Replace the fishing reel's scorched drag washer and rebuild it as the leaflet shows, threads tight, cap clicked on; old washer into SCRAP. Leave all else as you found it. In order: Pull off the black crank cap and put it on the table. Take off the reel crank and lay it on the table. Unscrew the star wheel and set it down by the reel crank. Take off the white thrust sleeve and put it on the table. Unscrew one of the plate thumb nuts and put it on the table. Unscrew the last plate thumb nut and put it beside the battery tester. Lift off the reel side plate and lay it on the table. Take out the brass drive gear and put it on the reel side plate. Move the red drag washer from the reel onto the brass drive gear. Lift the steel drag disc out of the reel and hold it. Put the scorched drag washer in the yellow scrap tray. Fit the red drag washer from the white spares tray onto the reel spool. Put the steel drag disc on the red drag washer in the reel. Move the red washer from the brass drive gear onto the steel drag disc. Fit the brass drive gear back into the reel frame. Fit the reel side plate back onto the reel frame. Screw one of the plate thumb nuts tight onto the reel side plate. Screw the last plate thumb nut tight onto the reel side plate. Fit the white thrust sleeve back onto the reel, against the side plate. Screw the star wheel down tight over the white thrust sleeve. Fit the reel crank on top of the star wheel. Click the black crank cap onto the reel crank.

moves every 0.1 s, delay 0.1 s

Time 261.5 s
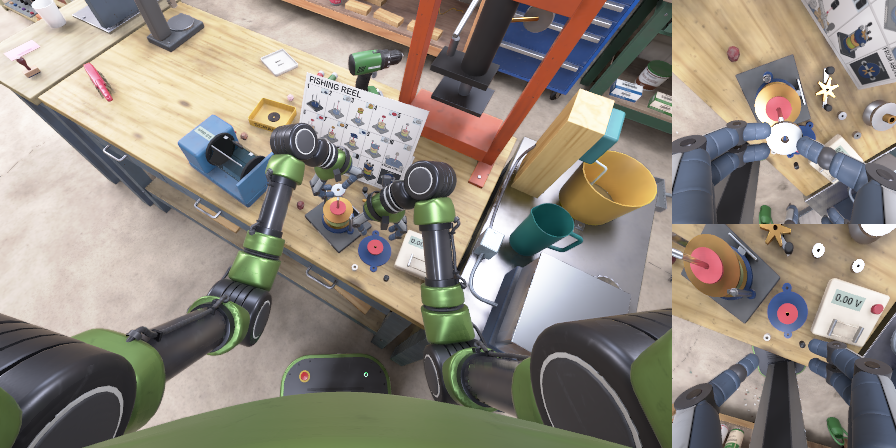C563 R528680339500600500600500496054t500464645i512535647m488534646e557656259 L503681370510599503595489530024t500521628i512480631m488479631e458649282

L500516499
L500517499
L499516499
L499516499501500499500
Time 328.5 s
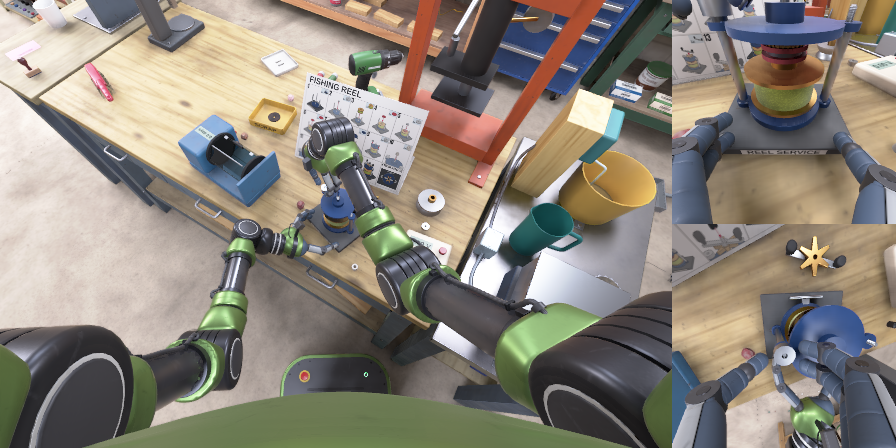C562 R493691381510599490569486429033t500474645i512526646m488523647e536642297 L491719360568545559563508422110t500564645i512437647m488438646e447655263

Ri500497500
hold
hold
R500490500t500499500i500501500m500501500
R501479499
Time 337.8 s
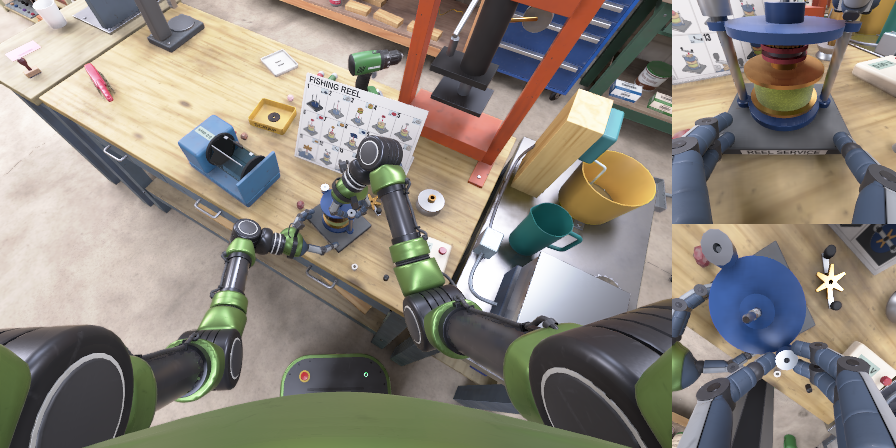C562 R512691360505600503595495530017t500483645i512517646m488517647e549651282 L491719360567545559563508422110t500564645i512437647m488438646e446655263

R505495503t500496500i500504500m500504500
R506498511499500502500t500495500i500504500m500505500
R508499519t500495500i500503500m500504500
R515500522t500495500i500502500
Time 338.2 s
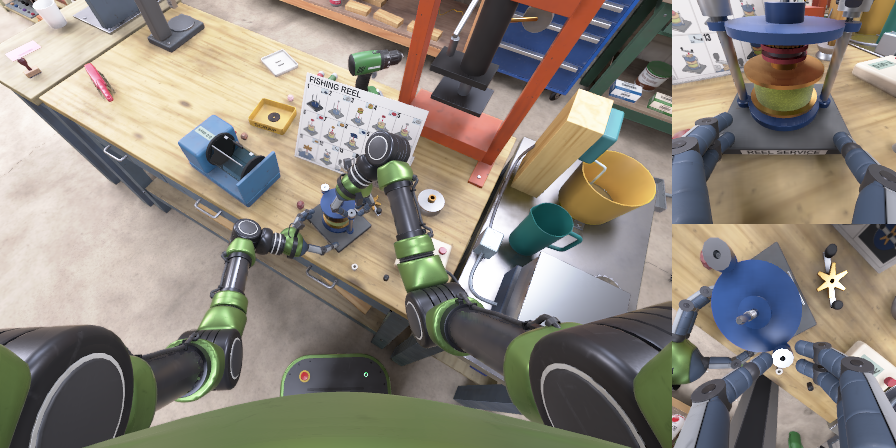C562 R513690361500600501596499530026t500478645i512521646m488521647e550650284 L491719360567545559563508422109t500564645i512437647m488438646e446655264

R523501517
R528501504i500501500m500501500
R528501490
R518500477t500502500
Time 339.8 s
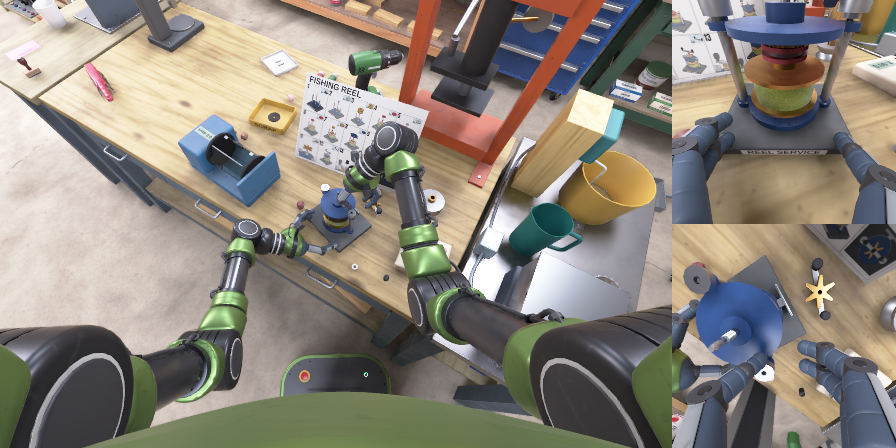C562 R519690366500600500596500530033t500473646i512523646m488523647e551648288 L491719360567545559563508422110t500564645i512437647m488438646e447655263

R507502469t500502499
R490501471t500501500
R477500480
R471500495t500498501
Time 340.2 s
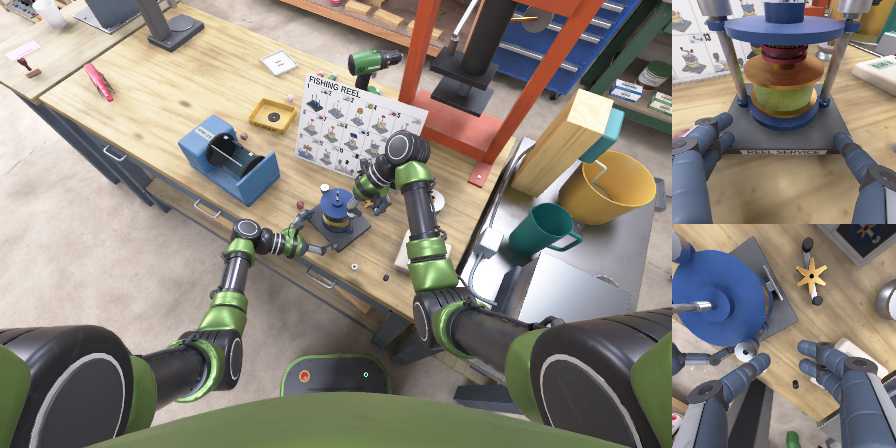C562 R522690359500600500596500530029t500477645i512523646m488523647e552652280 L491719360568545559562508422109t500563645i512437647m488437646e446655264

R472500509
R481501521t500497501
R492500528t500497501
R507501527
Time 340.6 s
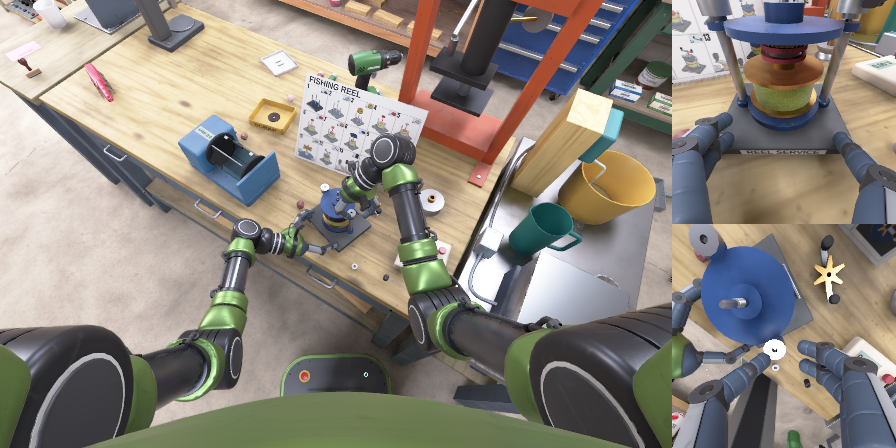C562 R515690360500600500595500530030t500476645i512523646m488523647e550651283 L491719360568545559562508422109t500563645i512437647m488437646e446655264

R519500521
R527501507
R528500493t500502500
R520501479
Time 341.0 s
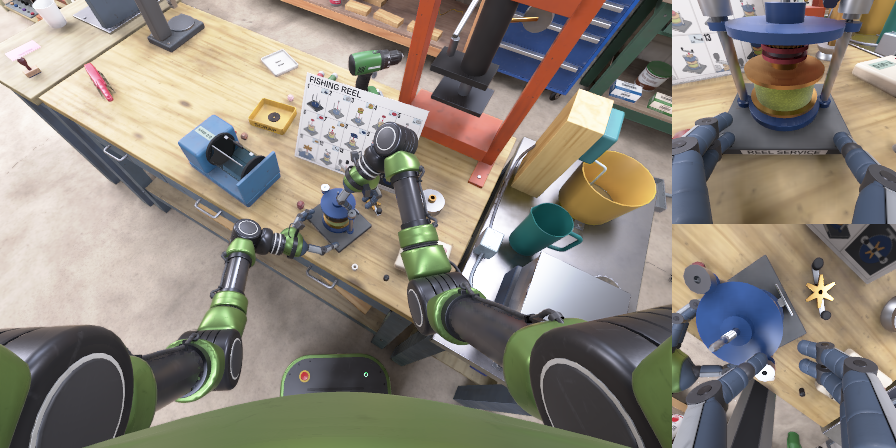C562 R519690366500600500596500530033t500473646i512523646m488523647e551648288 L491719360567545559563508422110t500564645i512437647m488438646e447655263

R508501469t500503499
R491500471
R478500479
R472500494t500498500
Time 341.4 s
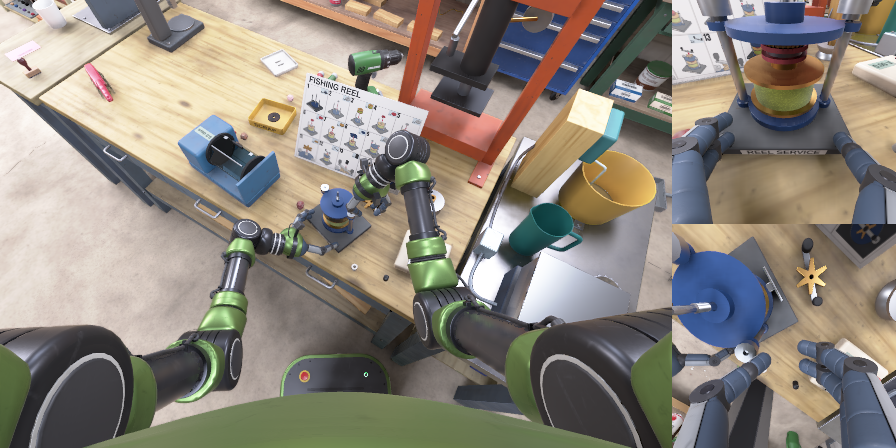C562 R522690359500600500596500529028t500478645i512523646m488523647e552652280 L491719360568545559562508422109t500563645i512437647m488437646e446655264

R471501507t500497501
R479501520t500496501
R490501528t500496501
R506501528t500497501
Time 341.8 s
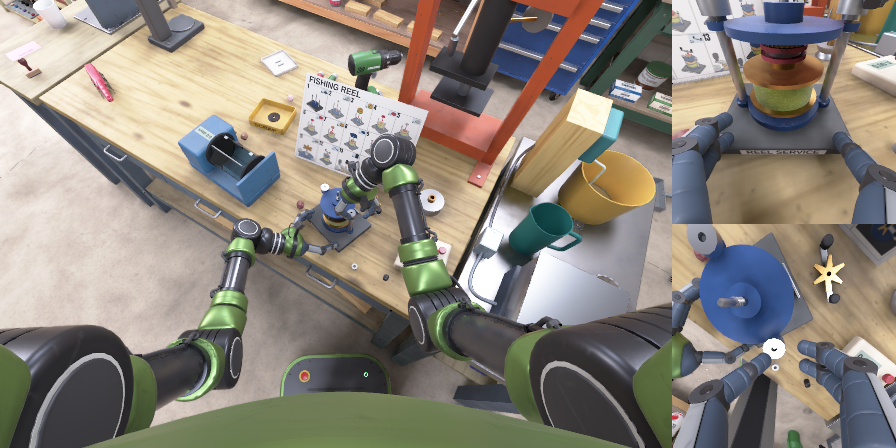C562 R514690360500600500595500530031t500476645i512523646m488523647e550650285 L491719360568545559562508422109t500563645i512437647m488437646e447655264

R519500522
R527500509
R529500494t500502500
R521500480
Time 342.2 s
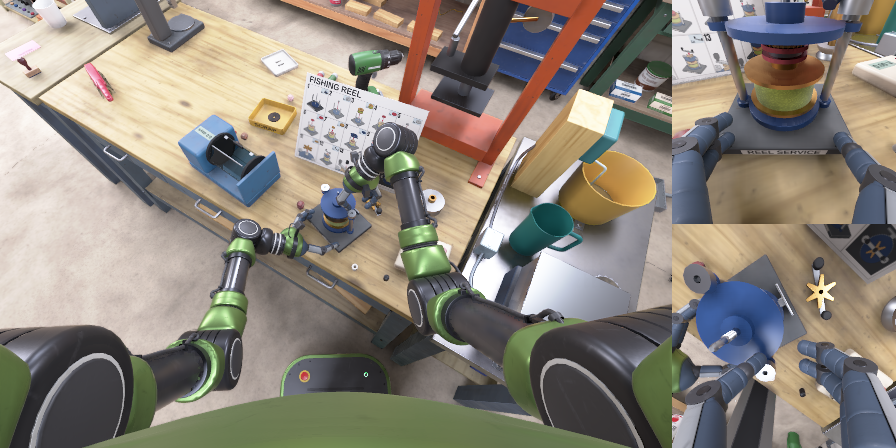C562 R518691366500600500596500530035t500472646i512523646m488523647e551648288 L491719360567545559563508422110t500564645i512437647m488438646e447655263

R509501469t500504499
R492501470
R479501478
R472501493
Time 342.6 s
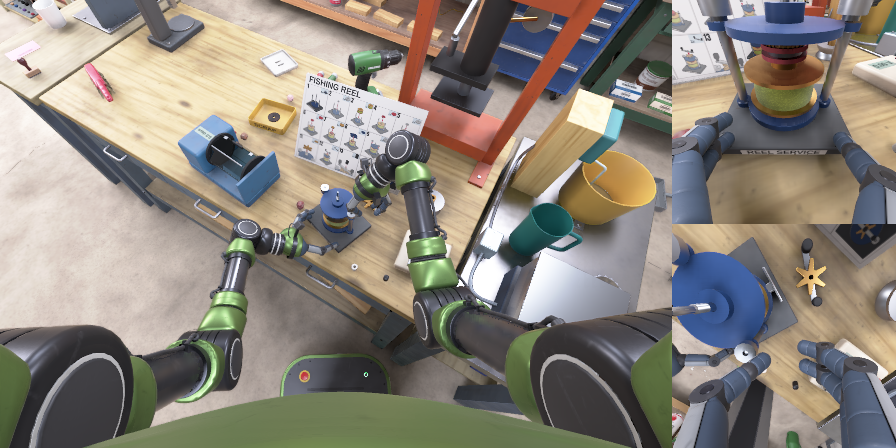C562 R523691360500600500596500529029t500477645i512523646m488523647e553651281 L491718360567545559563508422109t500563645i512437647m488438646e446655263

R471501506
R478501519t500496501
R489500528
R504500529t500497501
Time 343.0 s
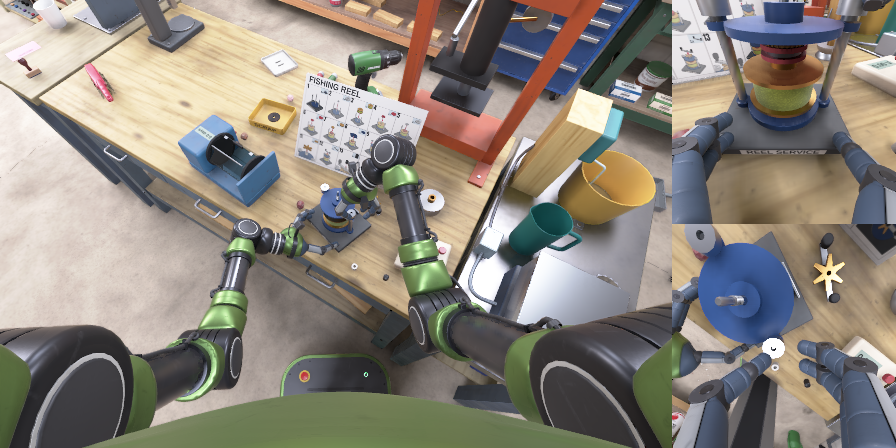C562 R514691360500600500595500530031t500475645i512523646m488523647e550650284 L491719360568545559562508422109t500563645i512437647m488437646e447655264

R518500523
R526500509t500501500
R529500495
R521500481t500502500
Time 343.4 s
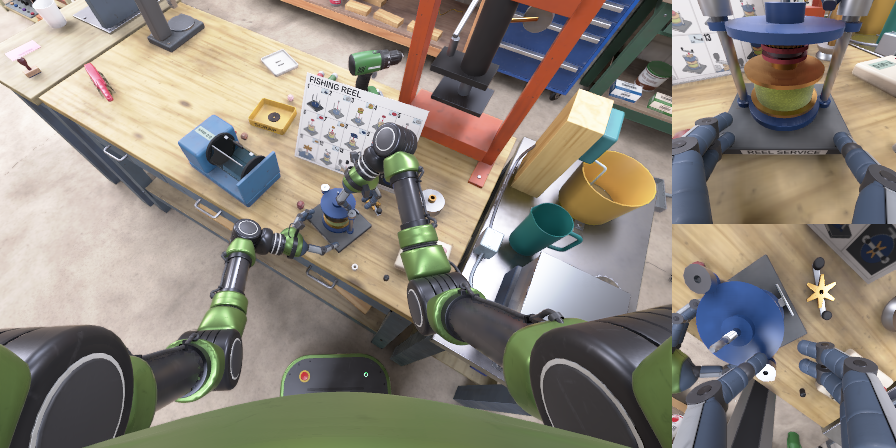C562 R518691366500600500596500530033t500473646i512523646m488523647e551648288 L491719360567545559563508422110t500564645i512437647m488438646e447655263

R511502470t500503499
R494501470
R480501477
R472500492
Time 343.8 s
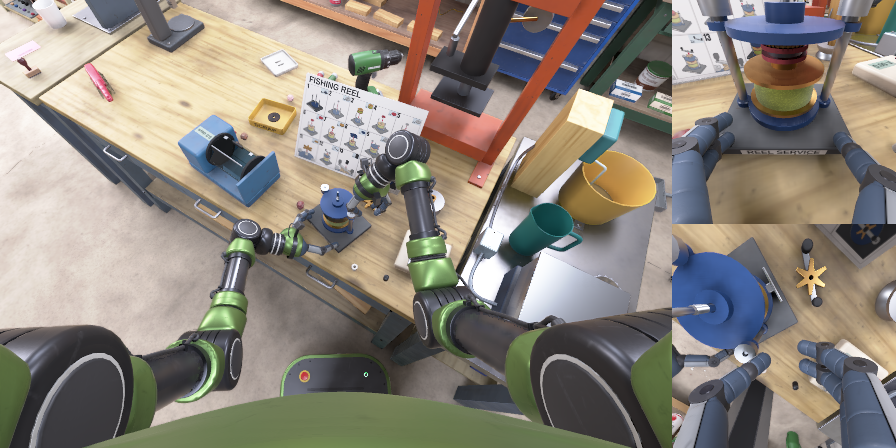C562 R522691359500600500596500529029t500477645i512523646m488523647e552652280 L491718360568545559562508422109t500563645i512437647m488437646e446655264

R471500505t500498501
R478501518t500497501
R486501526
R491501525t500498501
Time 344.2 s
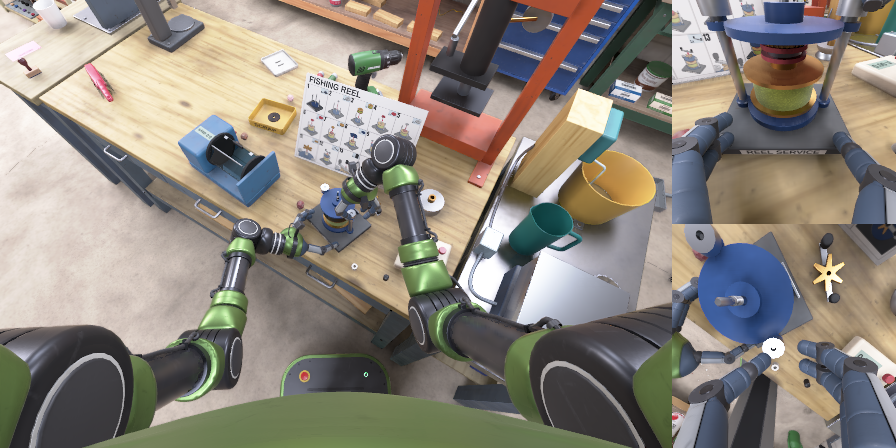C562 R514691360500600500595500530031t500476645i512523646m488523647e550650284 L491719360568545559562508422109t500563645i512437647m488437646e447655264

R492500517
R492500498
R492499483t500501499
R495500480
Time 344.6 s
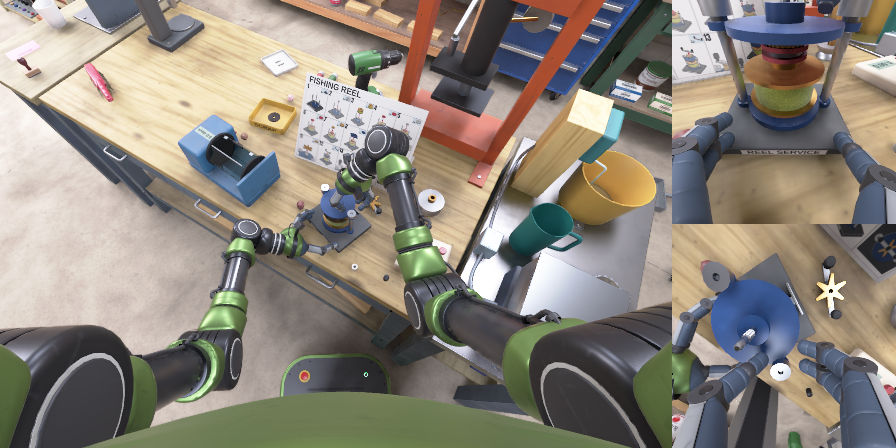C563 R512691364500600500596500530032t500474646i512523646m488523647e549649285 L491719360567545559563508422110t500564645i512437647m488438646e447655263

R497500486
hold
hold
hold
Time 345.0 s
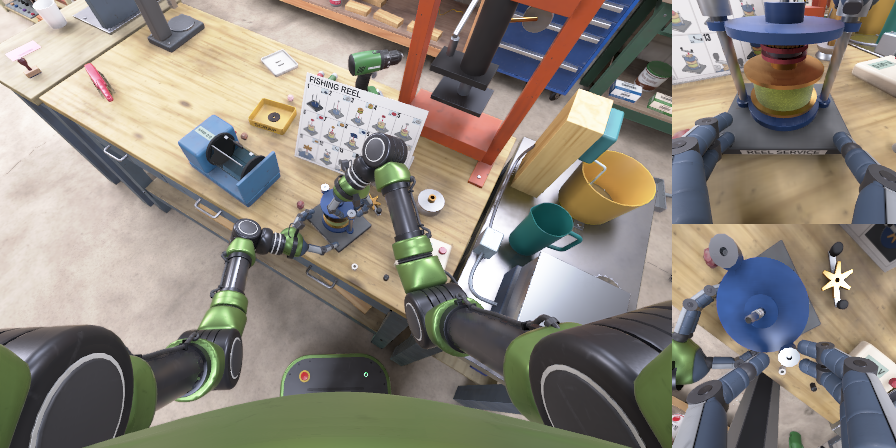C562 R511691360500600500596500530031t500475645i512523646m488523647e549650283 L491719360568545559563508422109t500564645i512437647m488438646e447655264

R503501501497500507500
R505501502495498514500
R506501502495491513500
R504500502497483509500
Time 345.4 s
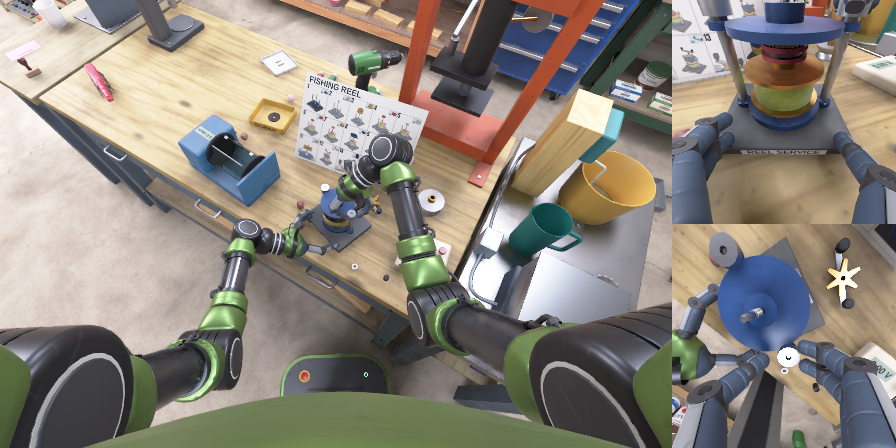C562 R512691360492600497595508530031t500475645i512523646m488523647e550650283 L491719360568545559563508422110t500564645i512437647m488438646e447655264

R501500501499483504500
hold
hold
hold
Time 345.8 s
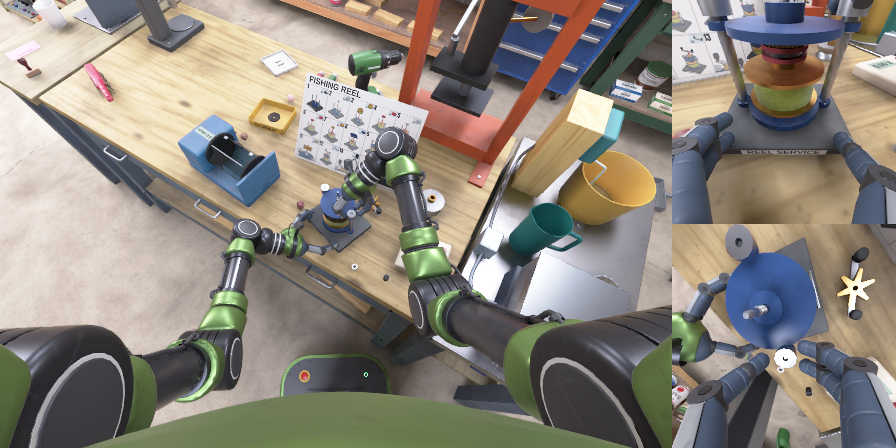C562 R512691360487599494588514545031t500475645i512523646m488523647e551649287 L491719360567545559563508422110t500564645i512437647m488438646e447655263

hold
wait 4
R500500500500510500500
R500499500500518499500
R499499499503518493500
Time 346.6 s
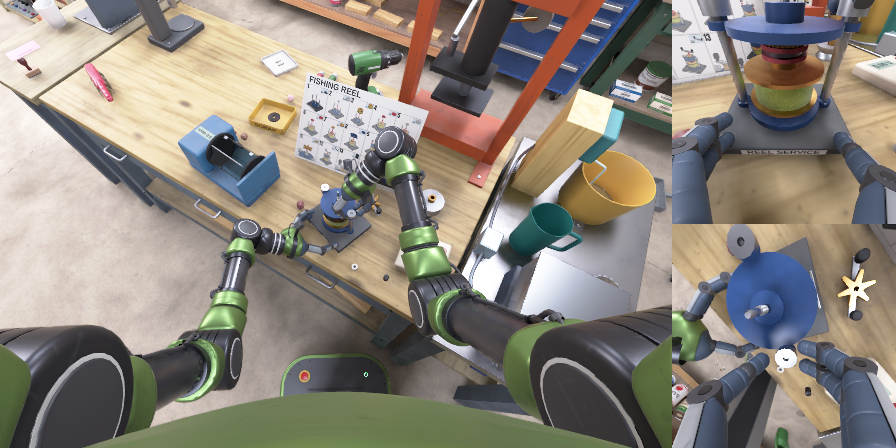C562 R512691360487599494590514541031t500475645i512523646m488523647e551649286 L491719360567545559563508422110t500564645i512437647m488438646e447655263

R498498499505511487500
R499498499504505487500
R502498502
R504499511
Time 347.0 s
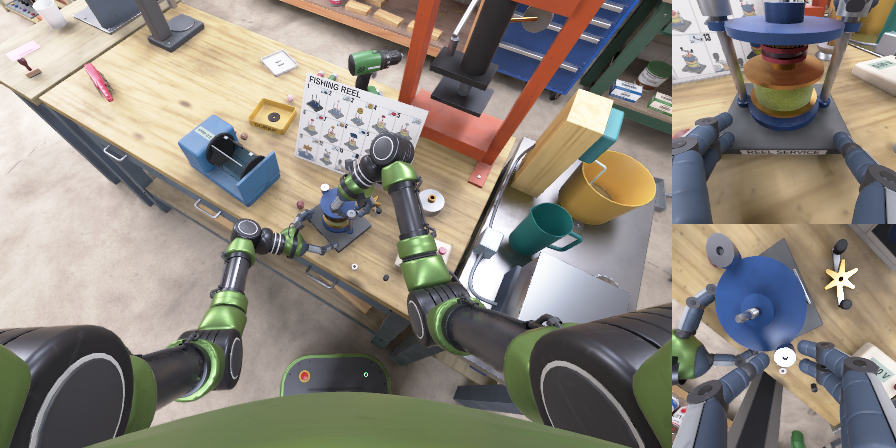C562 R513691360498600499595502530031t500475645i512523646m488523647e550650283 L491719360568545559563508422109t500564645i512437647m488438646e447655264

R507500520
R514500522
R521500518
R527500506
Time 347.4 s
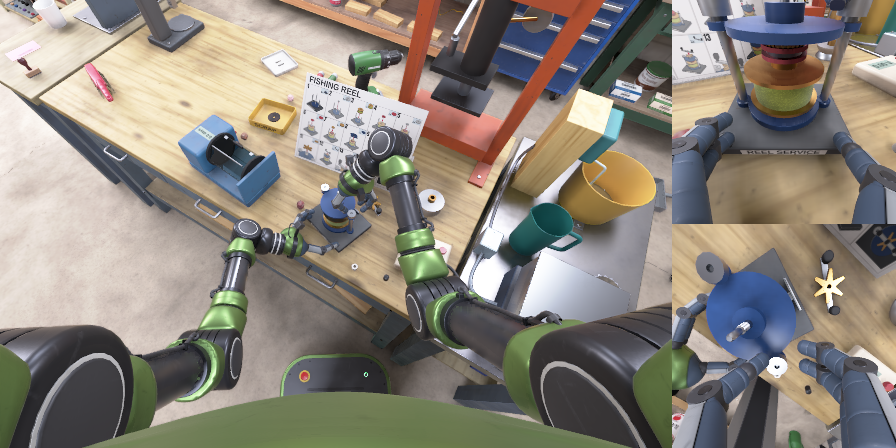C562 R515691365500600500596500529031t500475645i512523646m488523647e550648288 L491719360567545559563508422110t500564645i512437647m488438646e447655263

R528500493
R520500480
R509501471
R493500472
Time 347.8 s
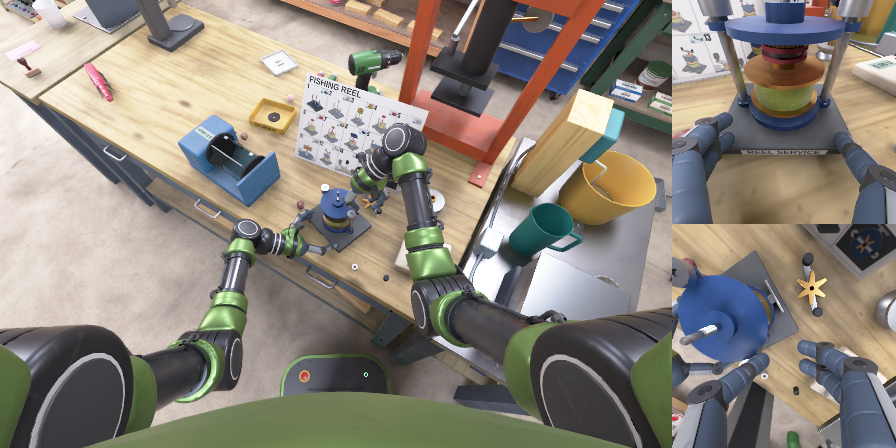C563 R523691363500600500596501529031t500475645i512523646m488523647e553650283 L491718360567545559563508422110t500564645i512437647m488438646e446655263

R481500479
R473501491t500499501
R471501502
R475501503
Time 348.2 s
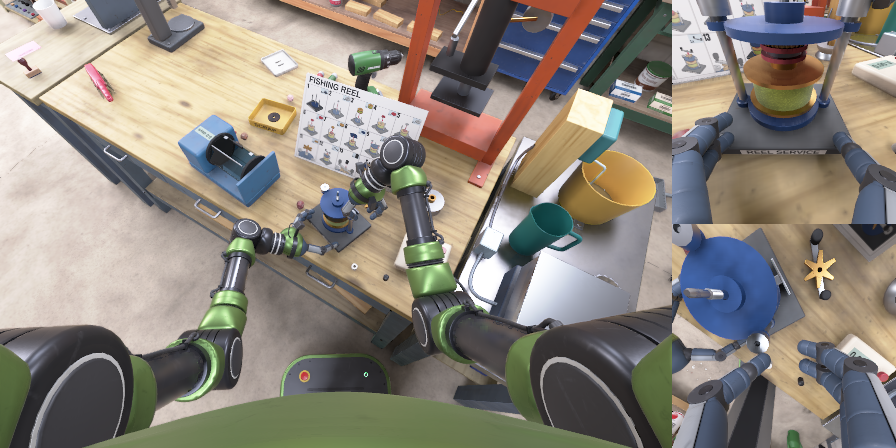C562 R518691358500600500596500529030t500476645i512523646m488523647e551652281 L491719360568545559562508422109t500563645i512437647m488437646e446655264

R481500501
R486500502
R491500505500500501500
R497501507498500507500
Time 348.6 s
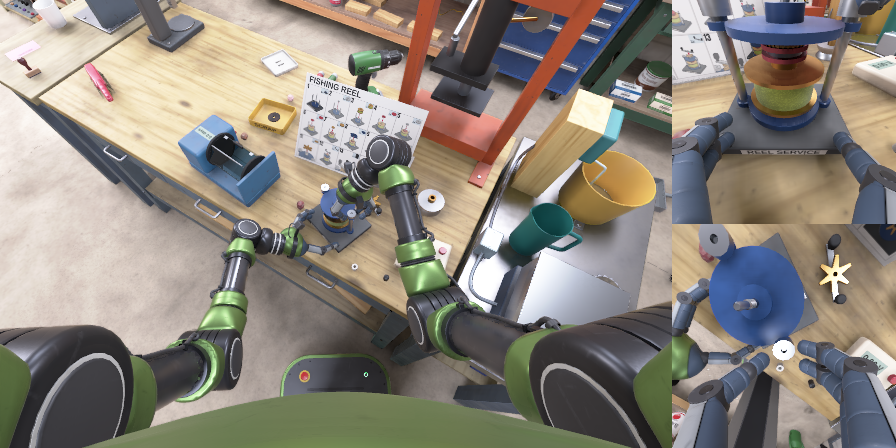C562 R513691358500600500596500529031t500475646i512523646m488523647e550651281 L491719360567545559563508422110t500564645i512437647m488438646e447655263

R502502507496498513500
R504501505496490513500
R503501503497483509500
R501500501499483504500
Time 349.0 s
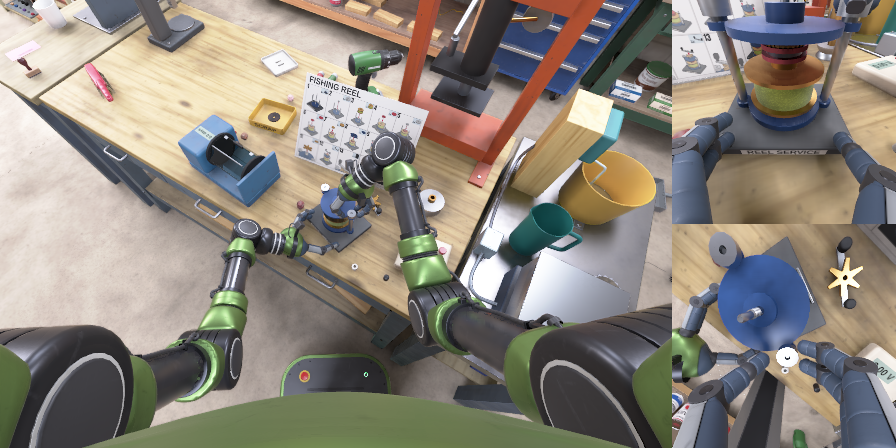C562 R512691360489599496593512534031t500475646i512523646m488523647e551650285 L491719360567545559563508422110t500564645i512437647m488438646e446655263

hold
hold
hold
hold
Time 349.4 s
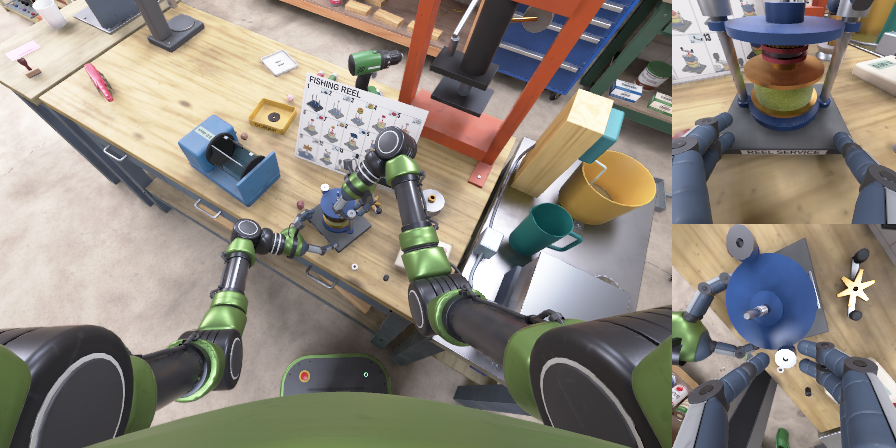C562 R512691360488599494588514545031t500475646i512523646m488523647e551649287 L491719360567545559563508422110t500564645i512437647m488438646e447655263

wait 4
R501500498t500506500i500496500m500495500
R502501498
R502501498500499500500t500506500i500496500m500495500
Rt500506500i500496500m500495500
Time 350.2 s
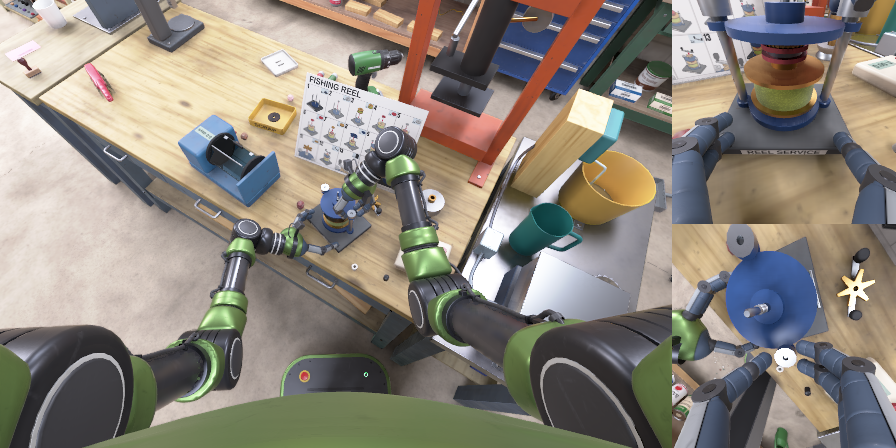C562 R513691360488599494588514545023t500480646i512520646m488520647e551649287 L491719360567545559563508422110t500564645i512437647m488438646e447655263

R500500499t500506500i500496500m500495500
Rt500501499i500496500m500495500
Rt500500499i500501500m500495500
Rm500495500
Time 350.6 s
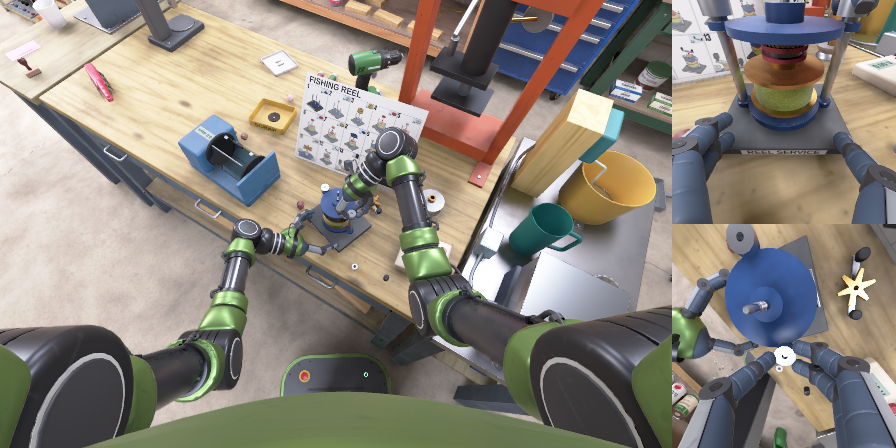C562 R513691360488599494588514546017t500482646i512518647m488514647e551649287 L491719360568545559563508422110t500564645i512437647m488438646e447655263

R500500500500502500500m500498500
R499500500500506500500t500513495i500490497m500492496
R499500499500515500500t500523489i500482493m500485492
R499500499500525500500t500517493i500487496m500489495
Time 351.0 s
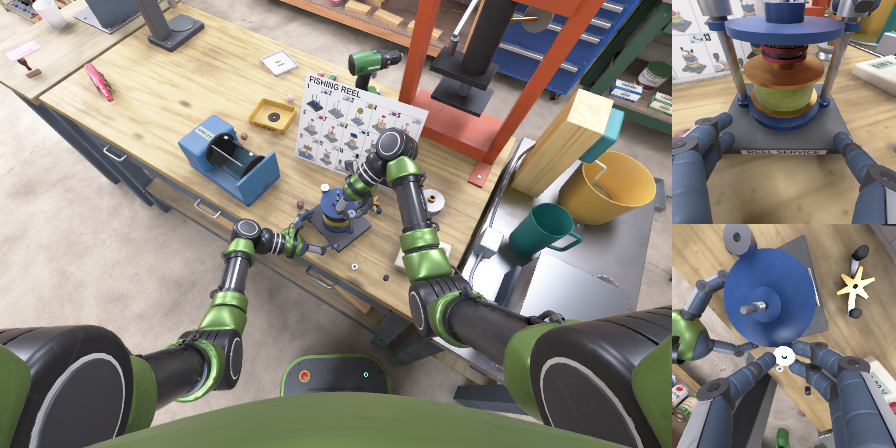C562 R513691359487599494590514541012t500485644i512516646m488512646e551649286 L491719360567545559563508422110t500564645i512437647m488438646e447655263

R499500499500533500500t500517493i500486495m500487494
R499501499500537500500t500513494i500486494m500486494
R499501499500538500500t500514494i500485494m500485494
R498501499500538500500t500514493i500484493m500485493
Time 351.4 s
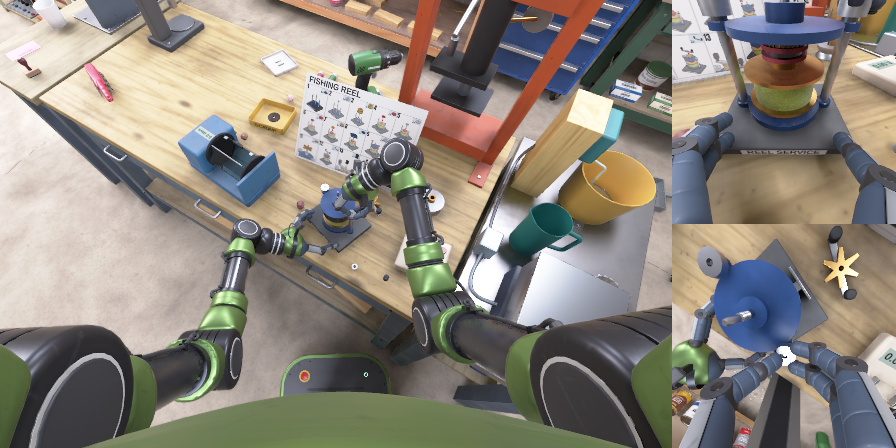C562 R513691360486599499599514506006t500490642i512515646m488511646e553652278 L491719360567545559563508422110t500564645i512437647m488438646e446655264

R498501499500538500500t500515493m500484493
R498501499500539500500t500516492i500483493m500484492
R498501499500539500500t500517492m500483492
R498501499500539500500t500517491i500482492
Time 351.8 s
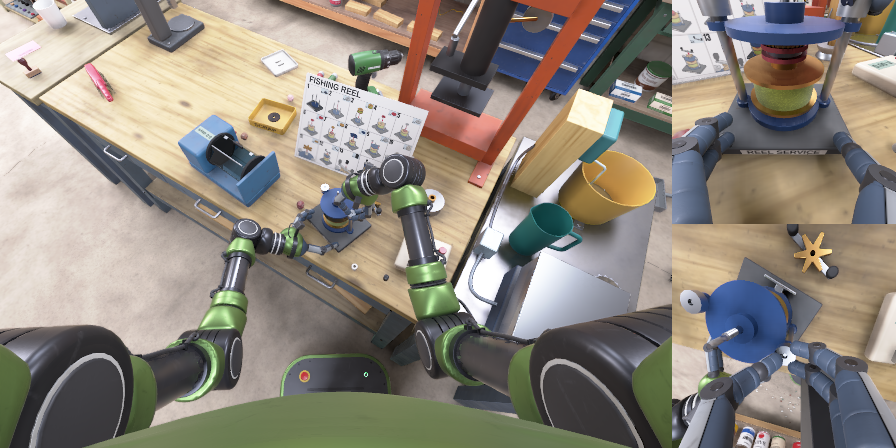C562 R513691360487599504595514471006t500490642i512515646m488511646e554654271 L491719360568545559563508422109t500564645i512437647m488438646e446655264

R498501500500539500500t500518491i500481492m500482491
R497501500500539500500
R497501500500539500500t500519490m500481491
R497501500501537500500t500520489i500480491m500480490
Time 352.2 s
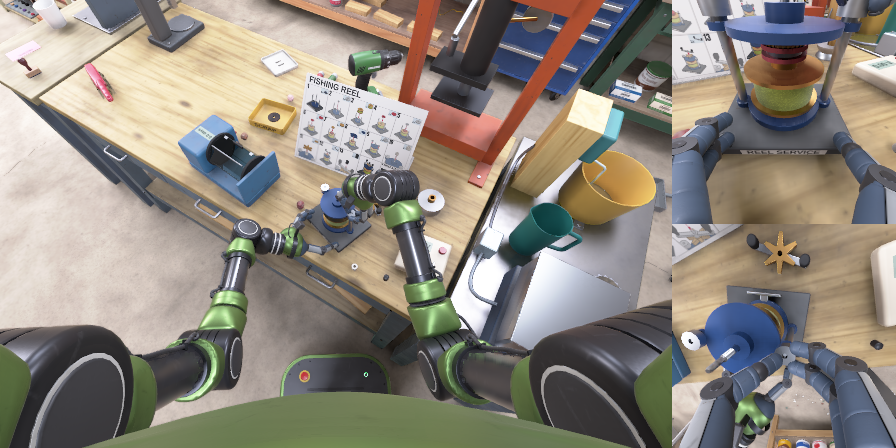C562 R512691360490599509571514431006t500490642i512515646m488511646e554656262 L491719360568545559562508422109t500563645i512437647m488438646e446655264

R497501500501527500500
Rt500522488i500479490m500479489
hold
Rt500523487i500477490m500478489
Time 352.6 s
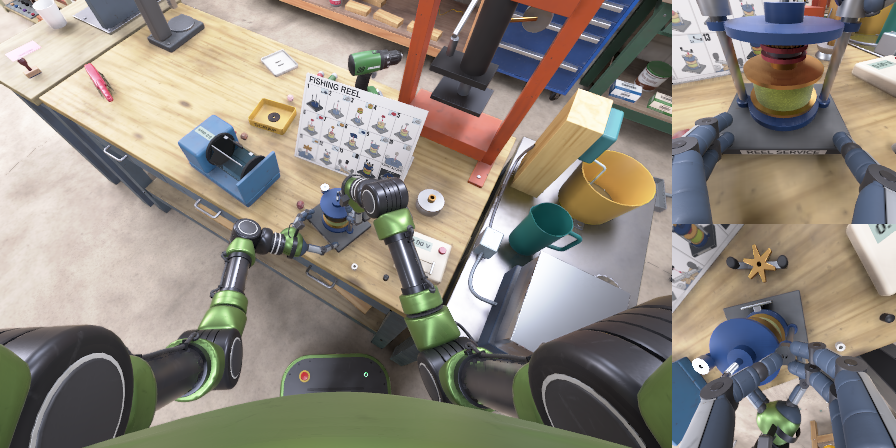C562 R512691360492599513554515417006t500490642i512515646m488511646e555656259 L491719360568545559562508422109t500563645i512437647m488437646e446655264

hold
Rt500524486i500476489m500477488
Rt500519490i500482492m500482491
R498501501499498499500t500507497i500494498m500494498
R498501500499495499500t500499500i500501500m500501500
R499501500499492499500t500498500i500502500m500502500
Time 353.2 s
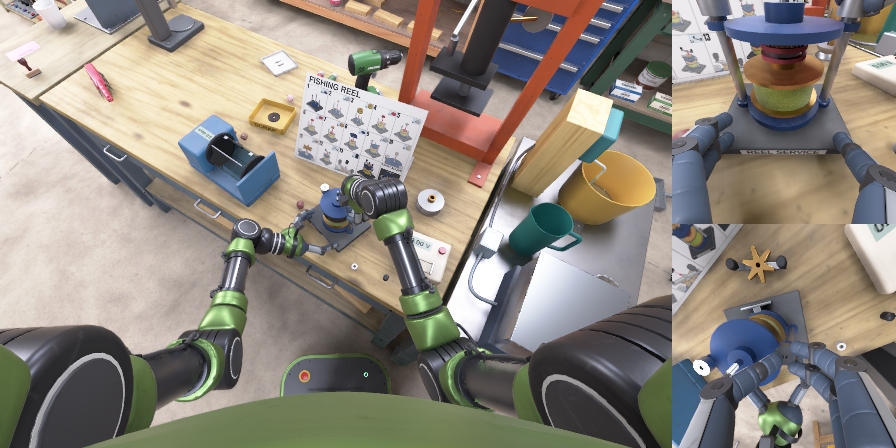C562 R512691360492599512554515417007t500490642i512516646m488512646e554656260 L491719360568545559562508422109t500563645i512437647m488437646e446655264

R499501500500491500500t500496501i500503500m500503500
R499500500500491500500t500495501i500504500m500504500
R499500500500493500500t500487503i500507500m500511500
R499500500500495500500t500484503i500506500m500509500
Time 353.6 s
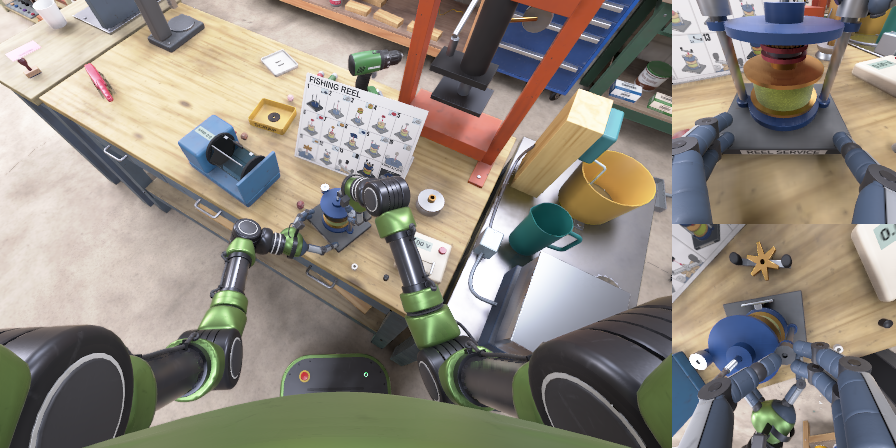C562 R512691360491599511562514423014t500487642i512520646m488515646e555656260 L491719360568545559562508422109t500563645i512437647m488437646e446655264

Rt500485503i500503500
Rt500496501
Rt500501500
Rt500503500
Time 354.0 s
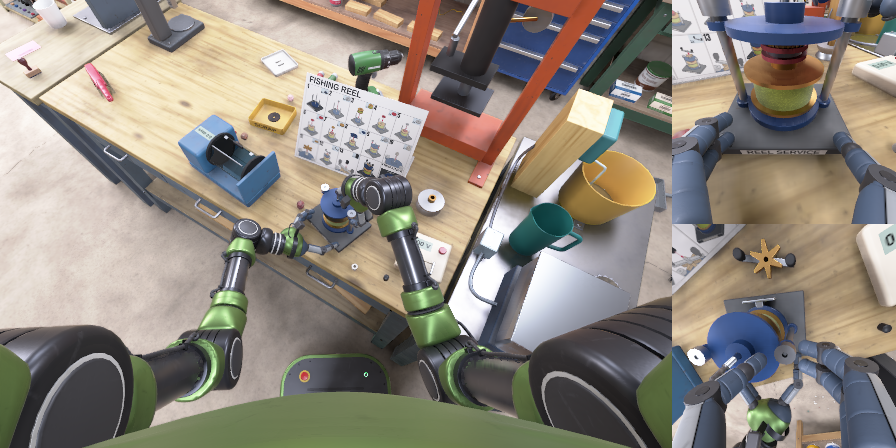C562 R512691360491599511564514425033t500474645i512524646m488523647e555656260 L491719360568545559562508422109t500564645i512437647m488438646e446655264

hold
R500500501500498500500
R500500501499491500500
R501500502499483500500
R501500502500476500500
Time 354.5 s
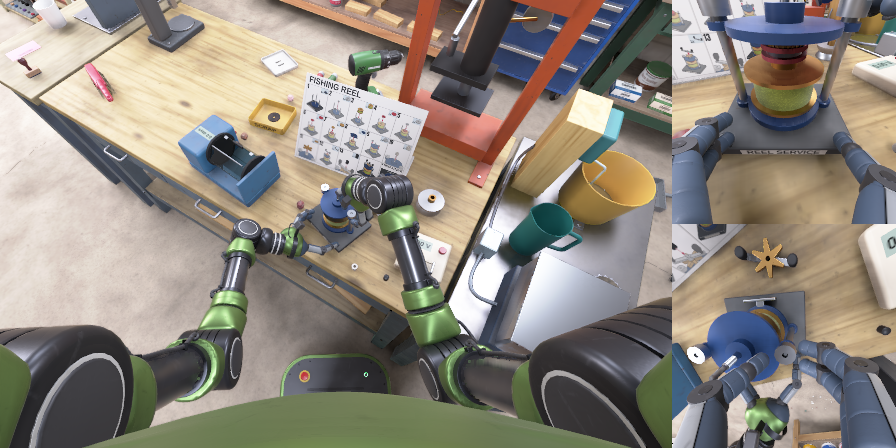C562 R512691360490599510568514428032t500475645i512524646m488523647e555656261 L491719360568545559562508422109t500564645i512437647m488438646e446655264

R501500502500471500500
R500500501500463500500
R500500501500454500500
R500500501500448500500
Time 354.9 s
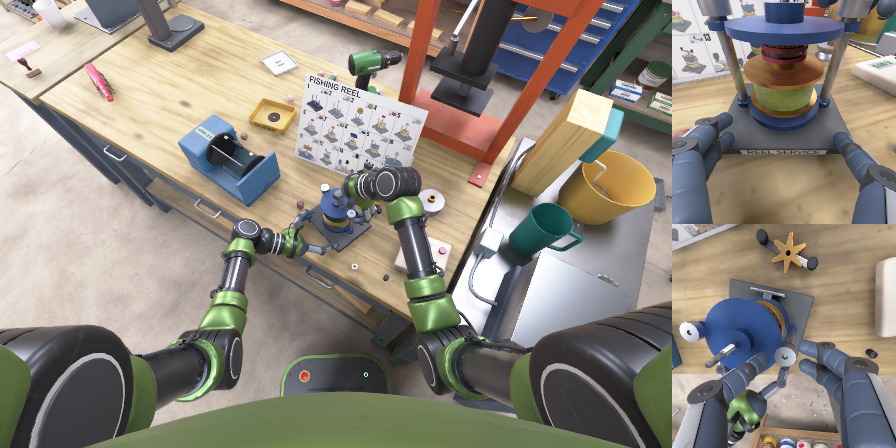C562 R512691360488599506590513459032t500475645i512524646m488523647e554655267 L491719360568545559562508422109t500564645i512437647m488438646e446655264

R500500502500447500500
R499499502500460501500
R499499501500476501500
hold
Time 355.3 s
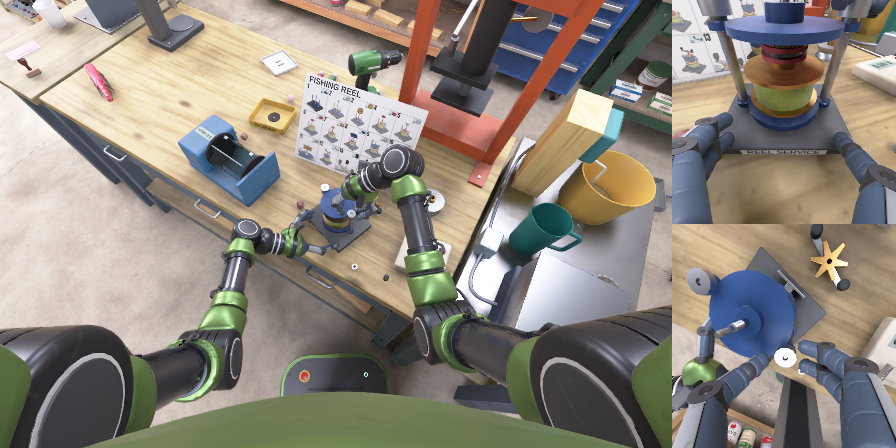C562 R512691360486599500599514504032t500475645i512524646m488523647e553653277 L491719360567545559563508422110t500564645i512437647m488438646e447655263

hold
hold
hold
R500500499t500504500i500496500m500496500
R500501498t500505500i500495500m500495500
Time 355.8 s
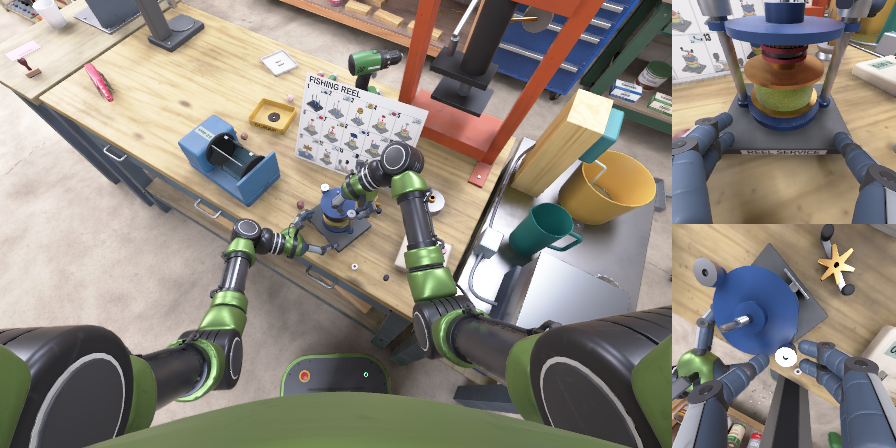C562 R512691360486599499599514508030t500476645i512523646m488523647e553652278 L491719360567545559563508422110t500564645i512437647m488438646e446655264

R500501497t500505500
R500501498t500505500i500495500m500495500
Rt500505500i500495500m500495500
Rt500505500i500495500m500495500
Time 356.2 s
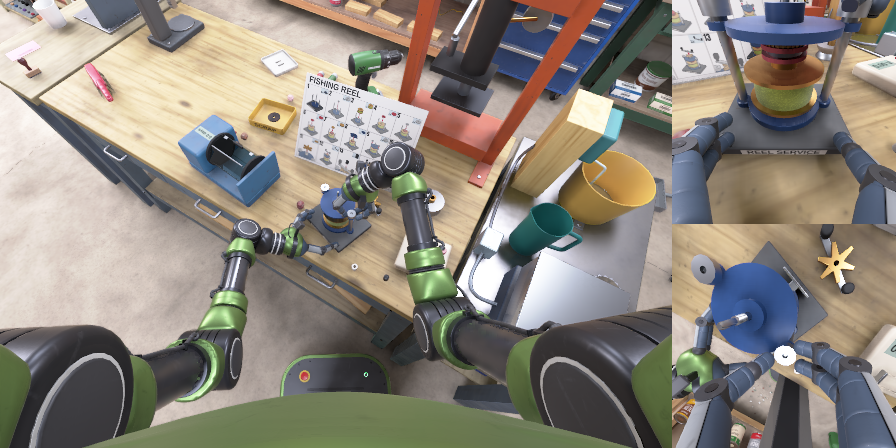C562 R513691359486599499599514507018t500482646i512518647m488517647e553653278 L491719360567545559563508422110t500564645i512437647m488438646e446655264

Rt500499500i500501500m500495500
Rt500499500i500501500m500495500
R500500500500502500500m500495500
R500500500500506500500t500507497i500495498m500496498
R499500500500515500500t500518493i500487495m500490495
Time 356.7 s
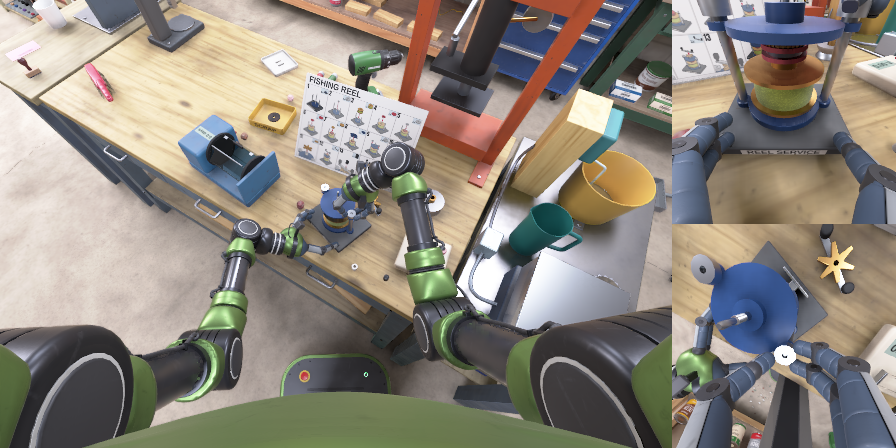C562 R513691359486599499599514507017t500481646i512518647m488512647e553653277 L491719360567545559563508422110t500564645i512437647m488438646e446655264

R499500500500525500500t500518492i500487495m500489494
R499500499500533500500t500518492i500486495m500488494
R499501499500537500500t500519491i500484493m500485493
R498501499500538500500i500485494m500486494
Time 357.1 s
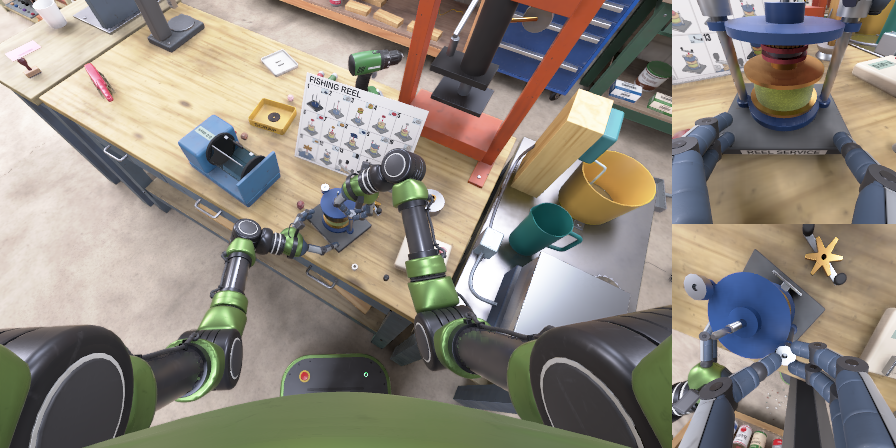C562 R513691359486599502598514486006t500490642i512515646m488511646e554654273 L491719360568545559563508422110t500564645i512437647m488438646e447655264

R498501499500539500500i500484494m500486494
R498501500500539500500t500516492i500484493m500485493
R497501500500540500500i500483493
R498501500500540500500t500517491m500484493
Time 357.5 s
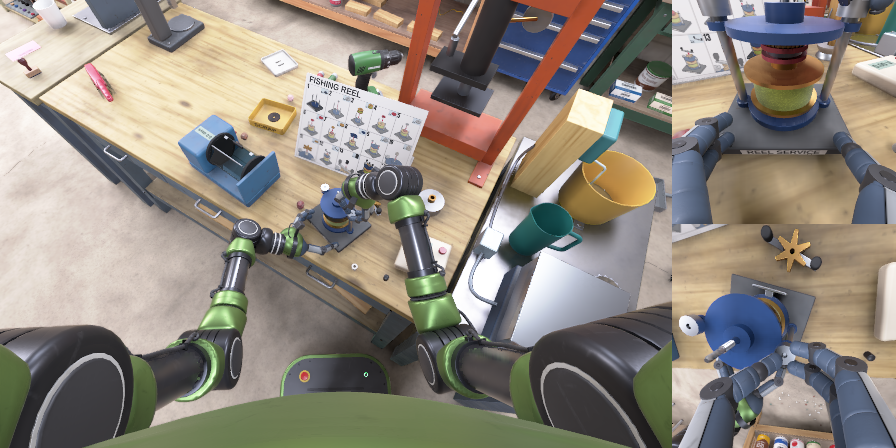C562 R512691359488599508582514444006t500490642i512515646m488510645e554656263 L491719360568545559563508422109t500564645i512437647m488438646e446655264

R498502500500538499500t500518491i500482492
R498501500500528499500
Rt500520490i500481492m500483492
R499502501500508500500t500521489i500480491
